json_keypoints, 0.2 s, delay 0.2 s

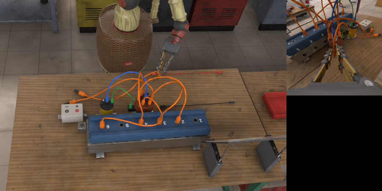R 501 108 1013, 66 -49 -57, -65 -75 -10, 15. Base. Camera 1589 -351 2262, -59 21 -78, 20 97 11
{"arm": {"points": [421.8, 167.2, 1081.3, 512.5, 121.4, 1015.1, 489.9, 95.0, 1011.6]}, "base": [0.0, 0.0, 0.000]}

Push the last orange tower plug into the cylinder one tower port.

{"arm": {"points": [466.3, 111.8, 1059.5, 566.0, 58.4, 1018.1, 554.9, 41.7, 1017.7]}, "base": [-0.2, 0.1, 0.000]}
